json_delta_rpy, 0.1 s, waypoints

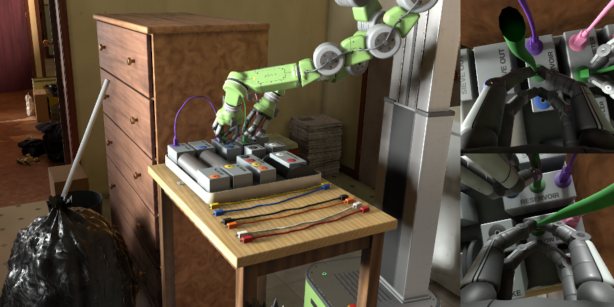R 481 -151 107, 51 -1 -86, 0 -100 1, 1, tips 19 -6 145, 18 11 145, -18 5 146, -18 -5 145. L 582 -134 107, 3 -50 -87, -100 0 -4, 0, tips 19 6 145, 18 -10 146, -18 -4 145, -18 6 146. Base. Camera 1043 1593 636, -25 -91 -31, -96 27 0

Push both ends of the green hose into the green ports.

{"right": {"position": {"x": -0.9, "y": 0.0, "z": 0.2}, "rotation": {"roll": 0.2, "pitch": 2.5, "yaw": 0.3}, "grip": 0.00, "thumb": {"thumb_x": -0.3, "thumb_y": 16.5, "thumb_z": -8.6}, "index": {"index_x": 0.0, "index_y": -27.3, "index_z": -13.6}, "middle": {"middle_x": 0.0, "middle_y": -23.7, "middle_z": -14.0}, "ring": {"ring_x": 0.0, "ring_y": 23.6, "ring_z": -14.0}}, "left": {"position": {"x": -0.2, "y": 0.6, "z": 1.6}, "rotation": {"roll": 1.5, "pitch": 1.3, "yaw": 0.1}, "thumb": {"thumb_x": -1.2, "thumb_y": -16.5, "thumb_z": -8.5}, "index": {"index_x": 0.0, "index_y": 25.4, "index_z": -13.2}, "middle": {"middle_x": 0.0, "middle_y": 23.3, "middle_z": -14.6}, "ring": {"ring_x": 0.0, "ring_y": -23.7, "ring_z": -13.8}}, "base": {"forward": -0.1, "left": -0.1, "turn_left": 0.0}}
